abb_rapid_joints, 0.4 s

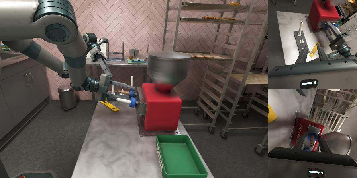R joints 98 -16 -138 96 26 -89 -137, 702 114 126, 97 0 -24, 24 18 96, 51. L joints 23 40 0 126 -114 96 33, 576 291 166, 48 -45 -75, -17 -89 43, 40. Torso joints 782. Base. Camera 662 -536 440, 7 91 -40, 100 -6 4
T_ROB_R: MoveAbsJ [98.1,-15.8,-138.5,96.1,25.8,-89.2,-137.3], vmax, fine, tool0;
T_ROB_R: g_MoveTo 51.1;
T_ROB_L: MoveAbsJ [23.2,39.7,0.1,125.6,-113.8,96.0,33.1], vmax, fine, tool0;
T_ROB_L: g_MoveTo 39.6;
Set_torso [782.0];
Set_base [0.0,0.0,0.0];

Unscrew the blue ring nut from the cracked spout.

T_ROB_R: MoveAbsJ [96.6,-13.9,-135.9,96.4,23.7,-90.6,-133.8], vmax, fine, tool0;
T_ROB_R: g_MoveTo 60.5;
T_ROB_L: MoveAbsJ [23.8,39.8,0.0,125.7,-113.5,96.4,33.5], vmax, fine, tool0;
Set_torso [778.2];
Set_base [0.0,-0.1,0.0];
